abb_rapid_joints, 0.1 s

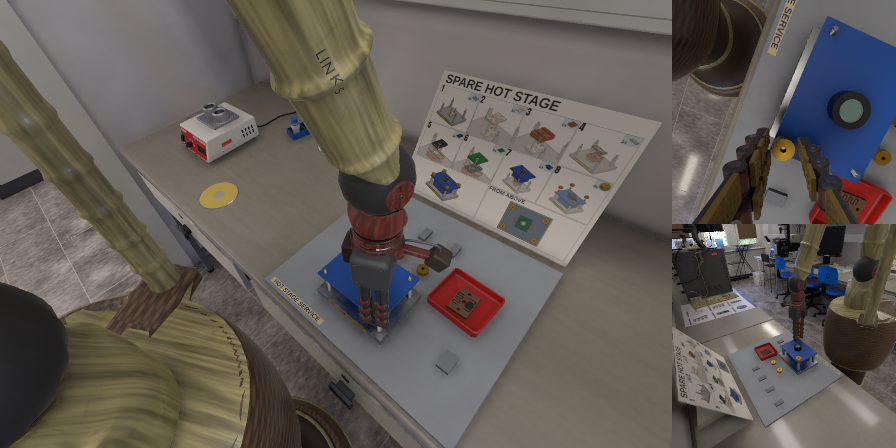R joints -47 0 44 116 0 20 -128, 283 272 111, 0 0 -100, 8 100 0, 31. Torso joints 256. Base. Camera 335 0 615, -25 64 -73, 96 25 -10
MoveAbsJ [-47.0,0.4,43.6,115.8,0.2,20.3,-128.3], vmax, fine, tool0;
g_MoveTo 30.9;
Set_torso [256.1];
Set_base [0.0,0.0,0.0];

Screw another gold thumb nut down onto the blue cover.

MoveAbsJ [-47.1,0.1,43.7,116.1,-0.5,19.8,-126.0], vmax, fine, tool0;
g_MoveTo 19.9;
Set_base [0.1,-0.1,0.0];
